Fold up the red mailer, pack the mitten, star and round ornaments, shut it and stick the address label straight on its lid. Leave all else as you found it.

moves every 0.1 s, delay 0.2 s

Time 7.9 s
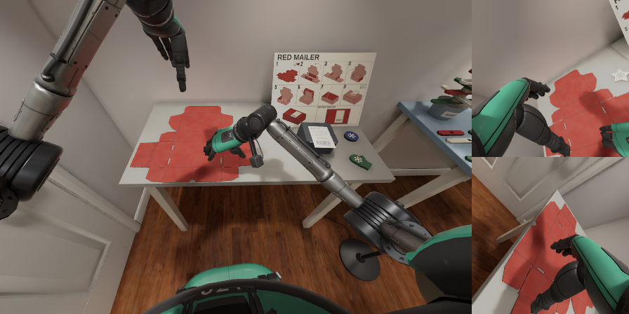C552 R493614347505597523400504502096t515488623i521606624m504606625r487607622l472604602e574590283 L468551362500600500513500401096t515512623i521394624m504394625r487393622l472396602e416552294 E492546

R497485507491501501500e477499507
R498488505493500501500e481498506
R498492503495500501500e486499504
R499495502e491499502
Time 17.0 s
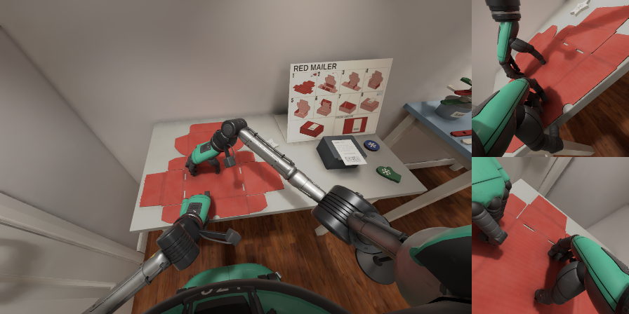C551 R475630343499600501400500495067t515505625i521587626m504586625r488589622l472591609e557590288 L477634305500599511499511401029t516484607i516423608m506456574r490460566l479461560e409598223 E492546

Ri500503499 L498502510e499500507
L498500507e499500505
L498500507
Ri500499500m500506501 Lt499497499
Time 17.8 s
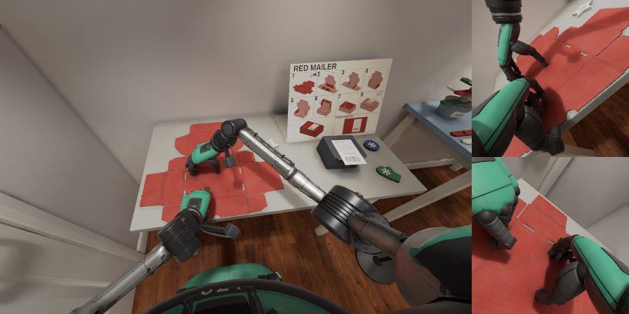C551 R475631343500600501400500496068t515505624i521589625m504587625r488589622l472591609e557590289 L477634308500599512499512401032t517487608i516423608m506456574r490460566l479461560e409598225 E492546

L498479511510500500500
Rt502502500 L498478513511500499500
L498480513512500499500t500501500
Rm500508501 L497482515512500500500t501503501
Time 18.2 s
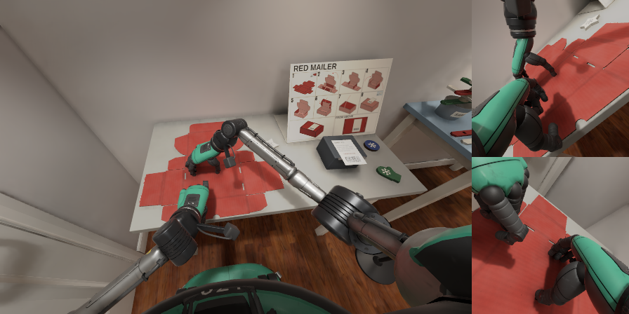C552 R475630343499600501400499496068t515505624i521588626m504588625r488589622l472591609e557590288 L476626311500597523499523403026t515481606i516423608m506456574r490460566l479461560e408597224 E492546

L497486516511500500500
L497490517508500500500
L499495508
L502501488497500500500e497498497
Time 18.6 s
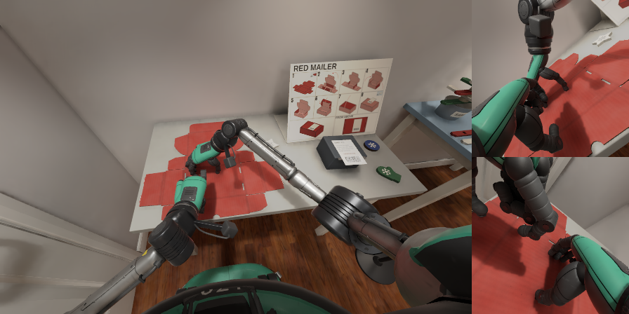C552 R475631343499600501400499496068t515505624i521588626m504588625r488589622l472591609e557590288 L475619317500593538500538407029t516483607i516423608m506456574r490460566l479461560e407597224 E492546

L504507472491500500500
L504515469487500500500
L503520476487500500500
L501524487490500500500
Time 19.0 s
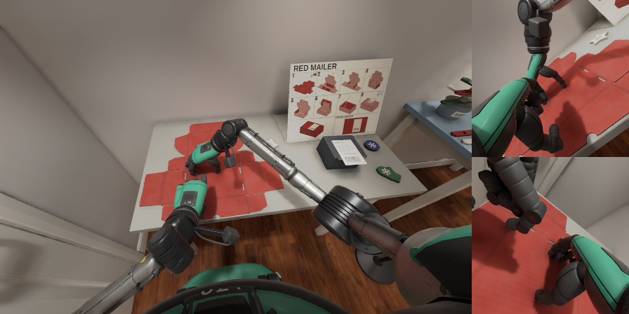C552 R475631343499600501400499496068t515505624i521589626m504588625r488589622l472591609e557590288 L476620311500595533499533405029t516483607i516423608m506456574r490460566l479461560e406596223 E492546

L500521497494500500500
Ri500498500 L499512501
hold
Rt502502501
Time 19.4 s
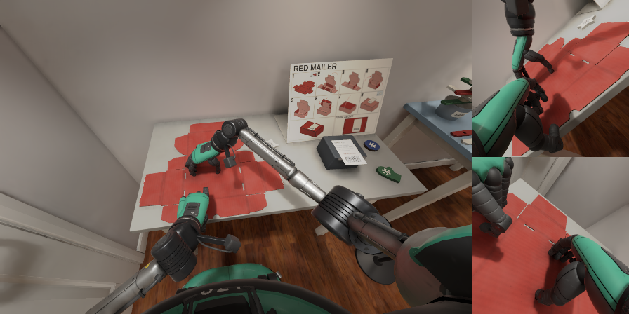C552 R475631343499600501400499496068t515505624i521589626m504588625r488589622l472591609e557590288 L477628305500598521499521402029t516483607i516423608m506456574r490460566l479461560e407596221 E492546

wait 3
Rm500508502 L499501503
Ri500498499
hold
Ri500500499
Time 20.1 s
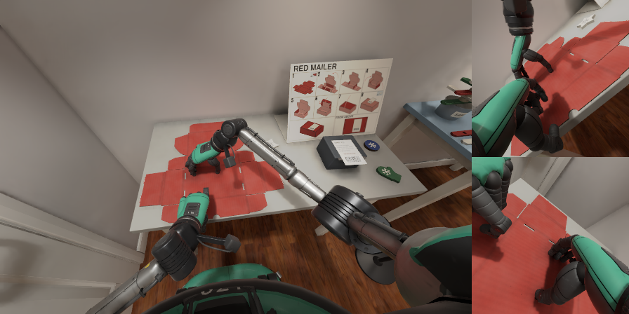C552 R475631343500600501400500496068t515506625i521588625m504588625r488589622l472591609e557590288 L477628305500598521499521402029t516483607i516423608m506456574r490460566l479461560e407596221 E492546

Rt502502500i500502501
L500501501499500500500
L499507501494500500500
Rm499508501 L499513501488500500500
L499513501487500500500
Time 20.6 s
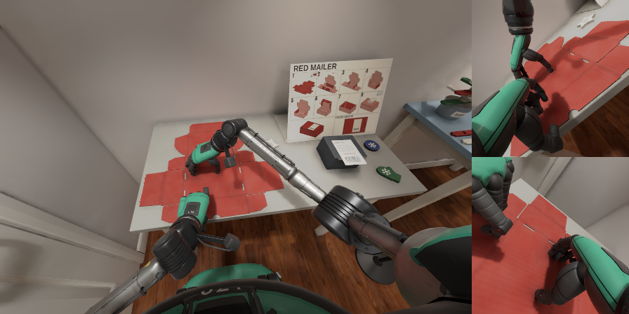C552 R475631343499600501400499496068t515505624i521588626m504588625r488589622l472591609e557590288 L477629306500598520499520402029t516483607i516423608m506456574r490460566l479461560e407596221 E492546

L500510501490500500500
L500508501493500500500
L499507501494500500500
L499505502
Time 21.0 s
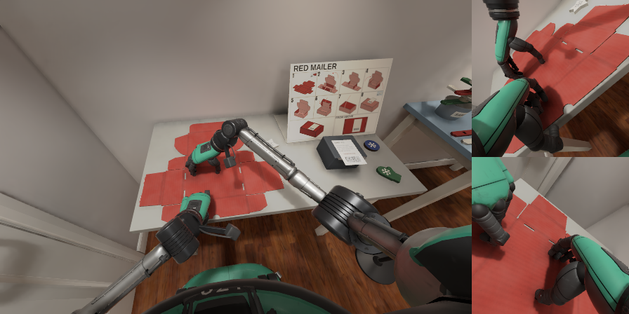C552 R475631343499600501400499496068t515506624i521588626m504588625r488589622l472591609e557590288 L477634305500600504499504400029t516483607i516423608m506456574r490460566l479461560e410598224 E492546

L499503501498500500500
hold
hold
R501514499i500499499 L499499501506500500500
R501515499 L499496501511500500500
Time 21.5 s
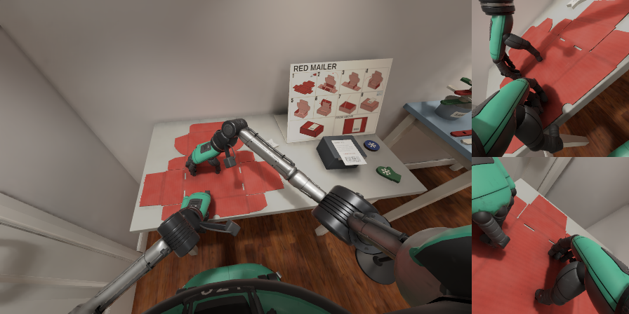C551 R475631343499600501400499496068t515506624i521589626m504588625r488589622l472591609e557590288 L477635305500600501499501400029t516483607i516423607m506456574r490460566l479461560e411599226 E492546

Rm499507502 L499497504510500500500
L499500508
R502515499i500501501 L498502511
Rm499508502 L498502512
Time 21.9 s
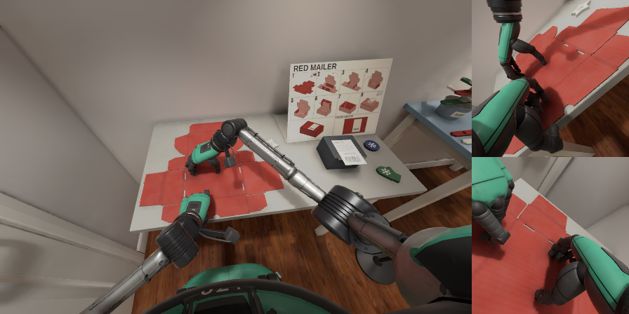C551 R475631343499600501400499496068t515505624i521587625m504588625r488589622l472591609e557590288 L476633306500599512499512401029t516483607i516423608m506456574r490460566l479461560e409598223 E492546

L498502509e499500507
hold
L498501507t499497499
Ri500499500 L498500506t499496499
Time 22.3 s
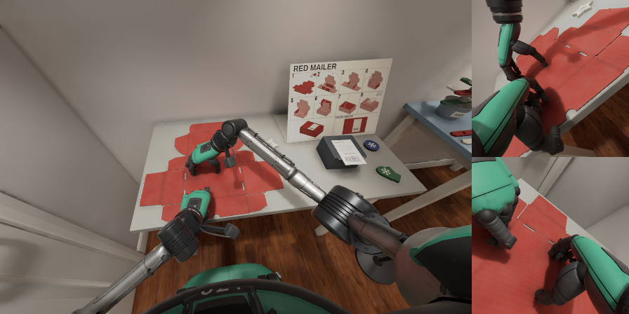C551 R475631343499600501400499496068t514505624i521589626m504588625r488589622l472591609e557590289 L476634309500599512499512401032t517486607i516423608m506456574r490460566l479461560e409598225 E492546

Rm500508502 L498495506501500500500
Rt503503501 L498490507503500500500t499495498
L498483508506500500500t498494497
L498480510509500500500t498493497
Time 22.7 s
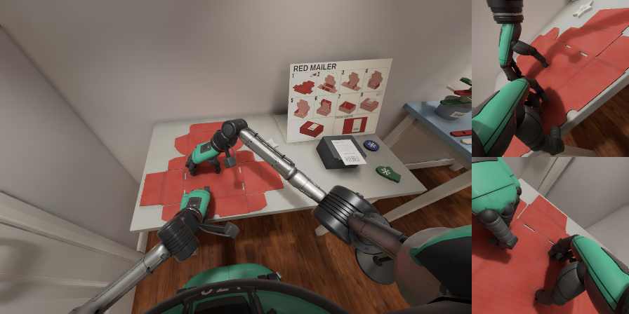C551 R475631343499600501400499496068t514505624i521588626m504588625r488589622l472591609e557590289 L476633309500599512499512401032t517487608i516423608m506456574r490460566l479461560e409598225 E492546

Rt504502500m500508501 L498478513511500500500t497492496
Rm501508501 L498479515511500500500t498496498
L498481515512500499500t500502501
L497484516512500499500
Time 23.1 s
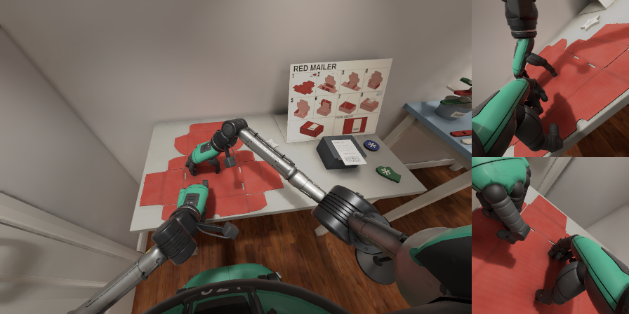C551 R475630343499600501400499496067t514506625i521588626m504588625r488589622l472591609e557590288 L476626312500597523499523403026t516481606i516423608m506456574r490460566l479461560e408597225 E492546

L497489517509500500500t501503501
L497493514506500500500
L500499497500500500500e497499500
L503505477493500500500e497498492
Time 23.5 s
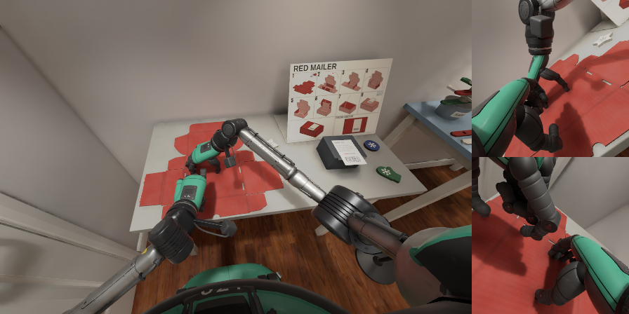C551 R475631343499600501400499496068t515506624i521588626m504589625r488589622l472591609e557590288 L475619318500593538499538407028t516483607i516423608m506456574r490460566l479461560e407597225 E492546

L504512468488500500500e500499489
Ri500501500 L504517471487500500500e502500490
Rm500508502 L502523483489500500500e502500494
Rt504502501 L501523494492500500500e502501498
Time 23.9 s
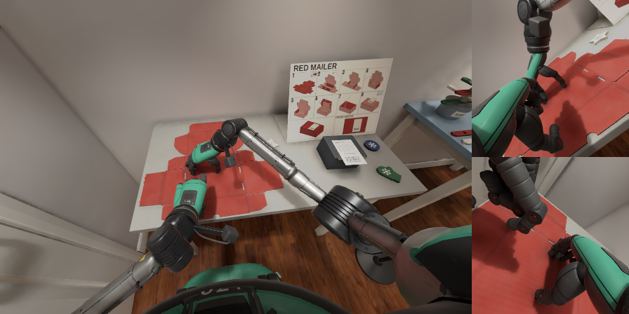C552 R475630343499600501400499496068t515506624i521588626m504589625r488589622l472591609e557590288 L476620311500595532499532405029t516484607i516423608m506456574r490460566l479461560e407596223 E492546

L499516500
hold
Ri500499500m499507501
hold
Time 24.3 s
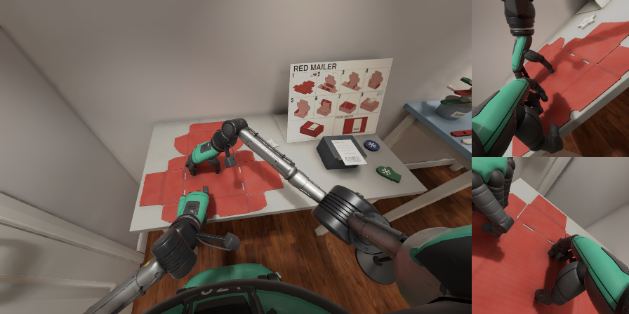C552 R475630343499600501400499496068t515506624i521589626m504588625r488589622l472591609e557590288 L477628306500598521499521402029t516484607i516423608m506456574r490460566l479461560e407596221 E492546

L500502502499500500500
L500508501493500500500
L500513501487500500500
L499513501488500500500
L499510501491500500500
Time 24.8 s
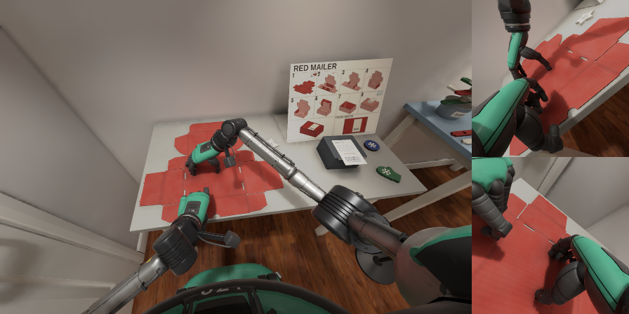C552 R475630343499600501400499495068t515506625i521588626m504588625r488589622l472591609e557590288 L477630306500599515499515401029t516484607i516423608m506456574r490460566l479461560e408597222 E492546

L500508501493500500500
Rt504502500 L500507502494500500500
hold
L499503501498500500500
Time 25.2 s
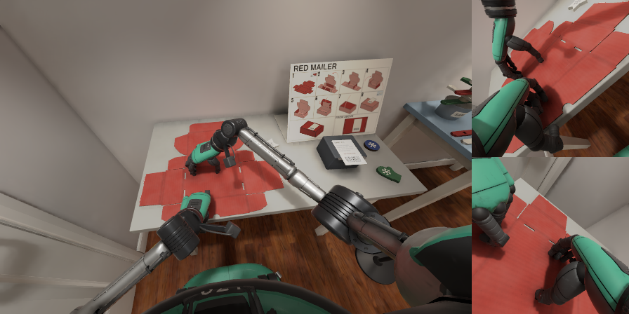C552 R475630343499600501400499495068t515506625i521588626m504588625r488589622l472591609e557590288 L477634305500600502499502400029t516484607i516423608m506456574r490460566l479461560e410598225 E492546

hold
hold
R502516498 L499500501506500500500
L499497501512500500500i500499501
L499498504510500500500
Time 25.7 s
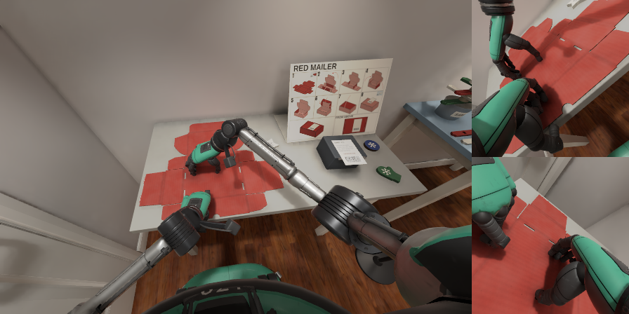C552 R475630343499600501400499495068t515505624i521588625m504588625r488589622l472591609e557590288 L477635305500600501499501400029t516484607i516423607m506456574r490460566l479461560e411599226 E492546

L498501508
Rt505502501m500507502 L498502512
L498502511
L499501509
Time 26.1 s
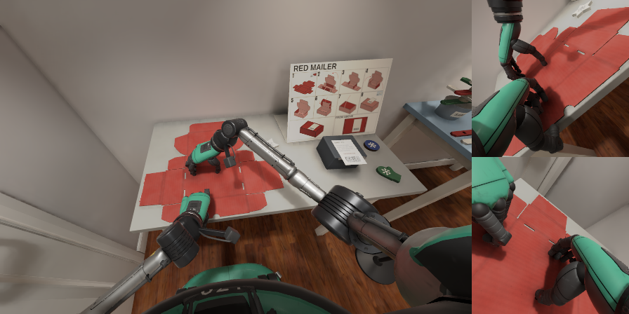C551 R475630343499600501400499495068t515505624i521588625m504588625r488589622l472591609e557590288 L476634307500599512499512401029t516484607i516423608m506456574r490460566l479461560e409598223 E492546

hold
Ri501500499 L498501507t500497499
Lt500496499
L498496507502499500500t500495498
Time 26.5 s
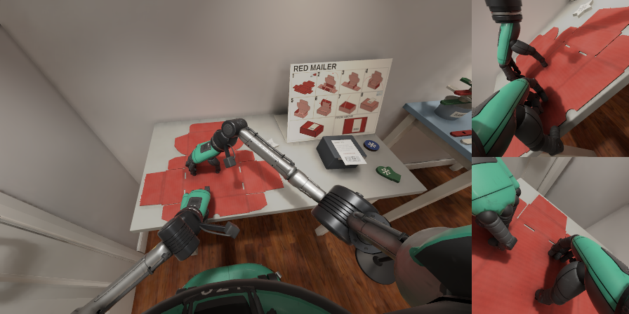C551 R475630344499600502400499496068t514505625i521588626m504588625r488589622l472591609e557590289 L476634309500599512499512401032t516486608i516423608m506456574r490460566l479461560e410598225 E492546

Ri499500500 L498490507503499500500
Ri499500501m501508501 L498483509506500500500t499494497e496498503
L498479511509500500500t499493497e494497502
Rt506502500 L498477514511500500500t499492496
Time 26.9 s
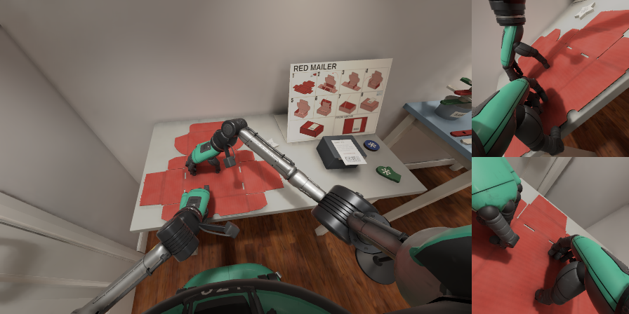C551 R475630343499600502400499496068t515505625i521588625m504588625r488589622l472591609e557590289 L476632309500599514500514401033t517487609i516423608m506456574r490460566l479461560e410598225 E492546

L498479514511500500500t499496498
L498482514512500499500t500502501
L497484516512500499500
L497488517509500500500t500503501
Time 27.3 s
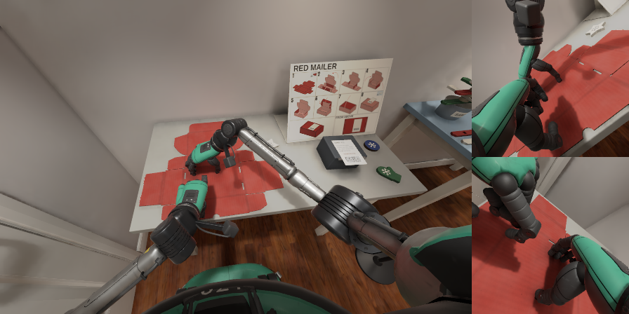C552 R475631343499600501400499495068t515506624i521588626m504589625r488589622l472591609e557590288 L475622314500596529500529404025t516480605i516423608m506456574r490460566l479461560e408597225 E492546

L497493514506500500500
Rm500506502 L500499496500500500500
L503505478494500500500
L505512469488500500500e499499490
